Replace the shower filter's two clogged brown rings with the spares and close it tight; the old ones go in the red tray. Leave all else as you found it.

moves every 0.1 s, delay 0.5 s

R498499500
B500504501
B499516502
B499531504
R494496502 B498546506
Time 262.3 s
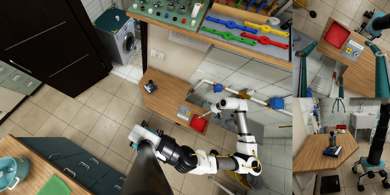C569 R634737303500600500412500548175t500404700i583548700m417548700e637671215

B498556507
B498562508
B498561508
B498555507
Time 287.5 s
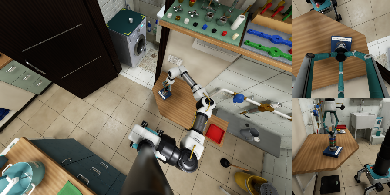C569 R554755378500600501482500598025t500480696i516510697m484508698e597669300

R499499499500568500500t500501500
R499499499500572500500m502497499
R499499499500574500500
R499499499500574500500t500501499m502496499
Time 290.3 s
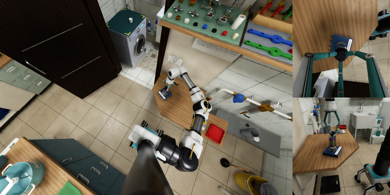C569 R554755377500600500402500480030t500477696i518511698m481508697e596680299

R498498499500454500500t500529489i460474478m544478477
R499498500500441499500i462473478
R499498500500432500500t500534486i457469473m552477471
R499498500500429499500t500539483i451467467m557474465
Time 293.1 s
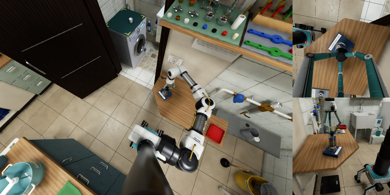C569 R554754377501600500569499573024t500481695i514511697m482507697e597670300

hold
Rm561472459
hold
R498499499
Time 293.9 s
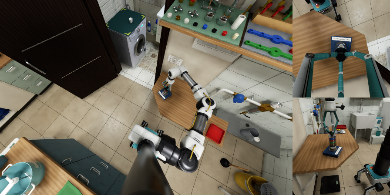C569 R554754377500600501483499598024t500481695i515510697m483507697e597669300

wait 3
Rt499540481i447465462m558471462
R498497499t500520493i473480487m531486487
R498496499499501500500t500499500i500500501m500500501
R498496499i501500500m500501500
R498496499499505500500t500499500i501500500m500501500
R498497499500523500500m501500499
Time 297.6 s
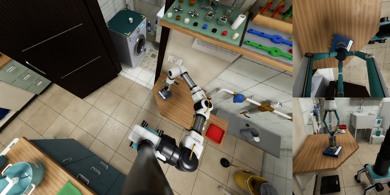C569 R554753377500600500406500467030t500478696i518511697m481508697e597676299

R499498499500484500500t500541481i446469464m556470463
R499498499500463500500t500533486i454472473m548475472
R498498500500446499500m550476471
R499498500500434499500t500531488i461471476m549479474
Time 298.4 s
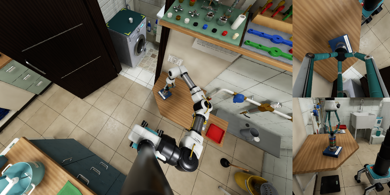C569 R554753377500600500402500519025t500480695i512512697m480504697e597678299

R498497501500426500500i449462462m562473459
R497497501500426499500
R497497500501426499500
R497497500501426500500
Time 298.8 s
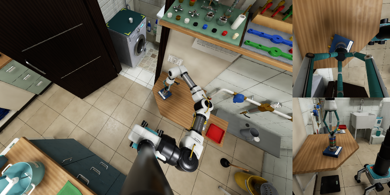C569 R554753377500600500415500447025t500481695i513511697m481505697e597676299

R497497500500426500500i449461462m563474459
R496497500500426500500
R496496500500426500500
R497496499500426500500
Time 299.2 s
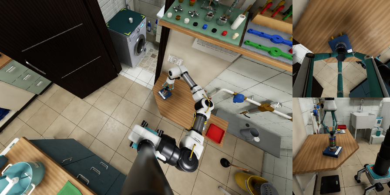C569 R554753377500600499478499402024t500481695i513511697m481505697e597674299

R497496499500426500500
R497496499501426500500
R497496499501426500500
R497496498500427500500i449460461m563474458
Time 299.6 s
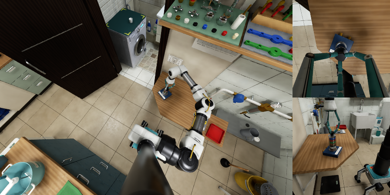C569 R554753377500600500555500416024t500481695i513511697m482506697e597672300

R497496498500427500500
R497496498500427500500
R497496499500426500500
R498496499500426500500
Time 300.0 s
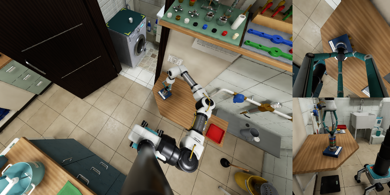C569 R554753377501600500598499481024t500481695i514511697m482506697e597671300

R498496499499426500500
R498496499499426500500
R498496499499430500500
R498496499500449500500
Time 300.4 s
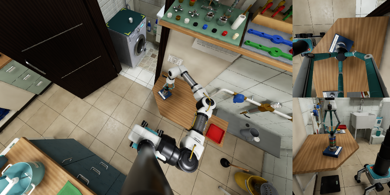C569 R554753377501600500583499556024t500481695i515510697m483507697e597669300

R498496499500470500500
hold
Rt499542480i447463461m561472459
hold
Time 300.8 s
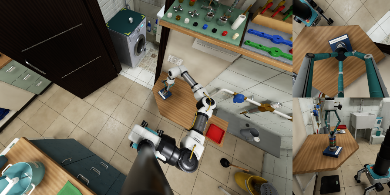C569 R554753377500600500517500598024t500481695i515509697m483507697e597668300

hold
R498499499
hold
hold
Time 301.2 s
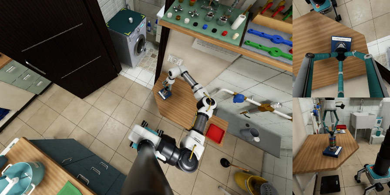C569 R554753377500600501482499598024t500481695i515509697m483507697e598668300

hold
R498497499500501500500t500527490i465475481m540481480
R498496499t500505499i493495498m507496498
R498496499499501500500t500499500i501500500m500501500
R498496499499504500500t500499500i501500500m499501500
R498497499499523500500t500499499i501500499
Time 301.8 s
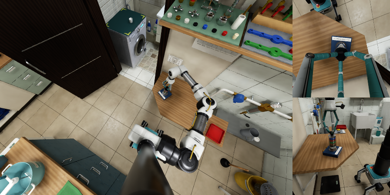C569 R554753377500600501482499598024t500481695i515509697m483507697e598668300

R499498499500545499500
R499499499500562499500
R499500499500570500500i499500500
R499499499500573500500m502497499
R499499499501574500500
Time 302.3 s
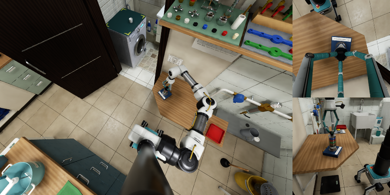C569 R553753377500600500483500599030t500478696i517511698m480509698e597668300

R499499499500574500500
R498500499500574500500i498500500m502496499
R498500499500575500500
R498500499500575500500i497500500m502495499
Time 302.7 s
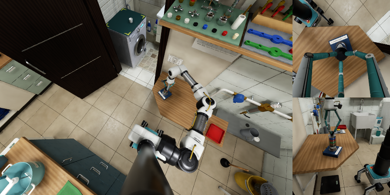C569 R554752377500600500537500593031t500478695i518511697m480511698e597668301

R498499499501575500500m502495498
R498499499501574500500t500501500i496499499
R498499499500574500500t500502500
R498499500500574500500i496498499m503496499
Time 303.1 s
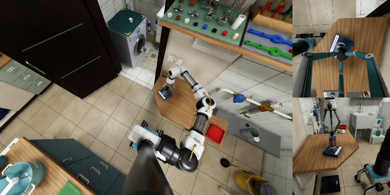C569 R554752377500600500592500539031t500478695i519511698m480510698e597669300

R498499500500575500500t500502500
R498499500500575500500t500503500
R498499499500575500500
R498500500500574500500i495498499
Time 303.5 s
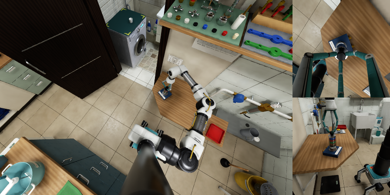C569 R554753377500600500592500460031t500478695i518511698m480509697e598670300

R498500500500574500500
R498500500500574500500m503497500
R498499499500574500500t500503499
R498500499500575500500t500504499i494497498
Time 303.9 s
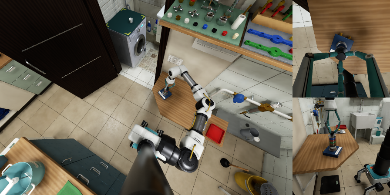C569 R554753377500600500535500406030t500479696i518511698m480508697e597671300

R499500499500575500500m503497499
R499500499500575500500
R499500500500574500500t500505499
R498500500500570500500t500503502i490494498m511496498
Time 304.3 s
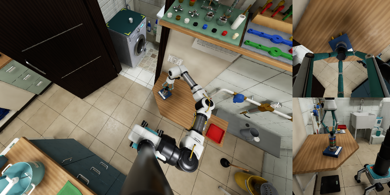C569 R554753378500600500457500410030t500479696i518511698m481508697e597672300

R498500500500551500500t500521494i468480486m535483485
R498500499500528500500t500540482i447469467m555472467
R499500499500503500500t500547476i442467459m560469459
R499499499500484500500
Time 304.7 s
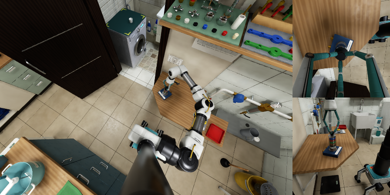C569 R554753377500600500405500469029t500479696i518511698m480508698e597674299

R498499499500464500500t500544478i444465460
R497501500500447500500t500537483i444460457m562469457
R497500500500435500500t500536484i446459458m563471457
R497500500500429500500
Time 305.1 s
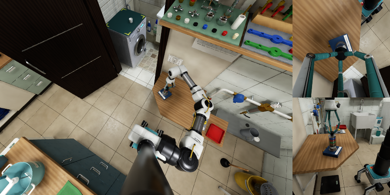C569 R554753378500600500405500530025t500480697i516509698m483507698e597675299

R497500500500427500500i447459458m564472457
R497500500499427500500
R497500500499427501500
R498500499499427501500i446459458m564473457
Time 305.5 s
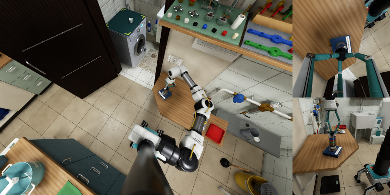C569 R554753378501600500400501503022t500486693i512514698m481505698e597674300

R498500499499426501500
R498500499499426500500
R498500499499426500500t500536484i446458457m564474456
R498499499499427500500
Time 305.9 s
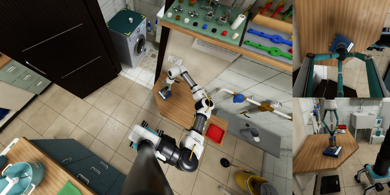C569 R554753378501600501425501433022t500486693i513513698m481505698e597673300

R498500499499427500500
R498501500499427500500t500539482i446467462m557470462
R498501500499427500500
R498501500500427500500
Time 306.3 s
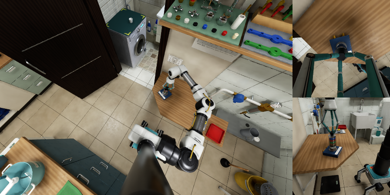C569 R554752378501600501494501400022t500486693i514513698m482506698e597671300

R498501500500426500500
R498501499500426500500
R498501499500426500500
R498501499499427500500
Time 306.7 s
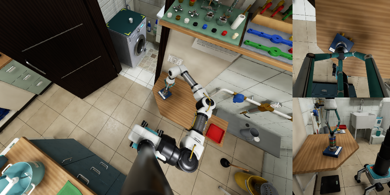C569 R554752378501600500566500425019t500485694i513509696m485505696e597670301

R498501499499427500500
R498501499499427500500
R498501499500427500500
R498500499500427500500
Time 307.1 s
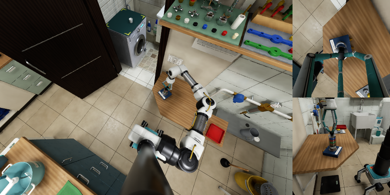C569 R554752378500600500600500493019t500485694i513510696m484506696e597669301

R498500499500426500500
R498500499500430499500
R498500499500448499500
hold
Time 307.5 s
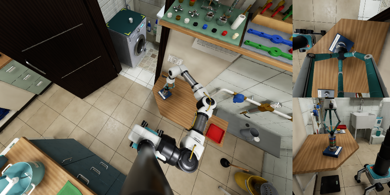C569 R554752378500600500576500565019t500485694i513510696m484506696e597668301

R498500499499487500500
hold
hold
hold
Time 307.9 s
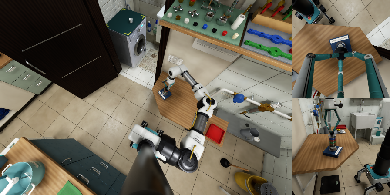C569 R554752378500600500509500600019t500485694i513510696m484505696e598667301

hold
Rt500535484i450469467m553473467
R498500499500500500500t500517495i472481486m531486486
Rt500496503i500498500m503502500
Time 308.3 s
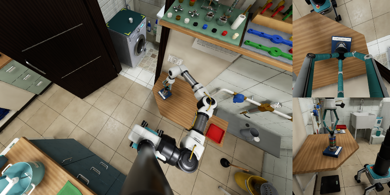C569 R554752378500600500483500599019t500485694i513510696m484505696e598667301

R498501499500504500500t500488505i511504503m492509503
R498502499500522500500t500485505i513505503m490510503
R498504499500544500500t500486504i514506503m489510503
R499501500500561500500t500497501i504502501m496503501
R499500499500569500500t500502499i499500500m500499500
R499500499500572500500t500503499m502498500
R499501499500570500500t500504500i497498500m503498500
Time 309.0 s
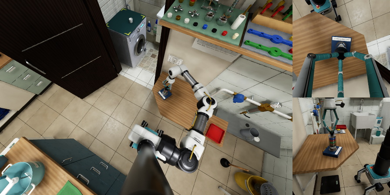C569 R554751378500600500484500599024t500481697i515510697m483507697e598666301

R499501499500551500500t500505500i495497500m505497500
R499500499500528499500t500505500m505497500
R498499500500502499500t500505500i495497500m505497500
R498499500500484499500t500513496i484491494m516491494
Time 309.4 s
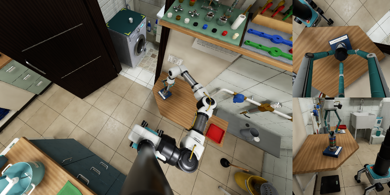C569 R554753377500600500537500593047t500470700i526515700m474515700e598668301

R498498500500466500500t500502500i498499500m501499500
R498498499500452500500
R499497499500442500500t500498501
R499498499500438500500i501499500m502501500
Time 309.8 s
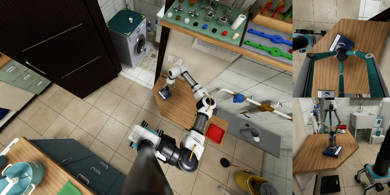C569 R554753377500600500584500555035t500476700i521512700m479512700e598668300

R499498500500436500500
R498497500500439500500t500501500
R498497500500455500500m503500499
R498498499500474500500i499498499m504500499
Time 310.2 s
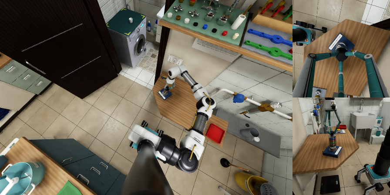C569 R554753377500600500566500575030t500479699i518511700m480510700e597668301

hold
Rt500502499i498498499
Rm505500499
hold
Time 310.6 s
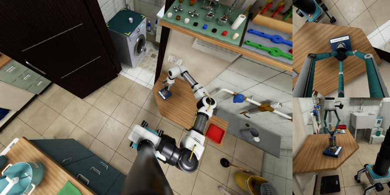C569 R554753377500600500505500600032t500478700i519511700m480511700e598667301

Rt500502500
Rm505499499
R498498500i497498500
hold
